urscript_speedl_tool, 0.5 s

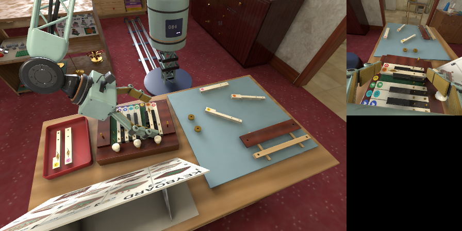R -73 489 390, 73 67 17, 23 0 -97, 159. Camera 1332, 2 78 62, 100 -2 0

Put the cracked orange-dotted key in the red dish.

speedl(in_tool([0.010, 0.003, -0.123, 0.04, -0.15, -0.03]), a=5)
rq_move(39)
